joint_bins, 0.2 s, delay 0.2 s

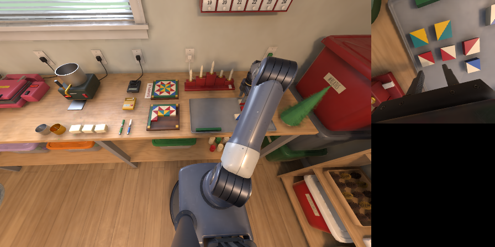R joints 26 58 54 1 68 -116, 596 -263 69, 1 1 -100, -100 0 -1, 48. Torso joints 535. Base. Camera 11 149 687, 54 -2 -84, -5 -100 0

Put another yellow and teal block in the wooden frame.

134 140 108 128 135 122 111 128 128 128 128
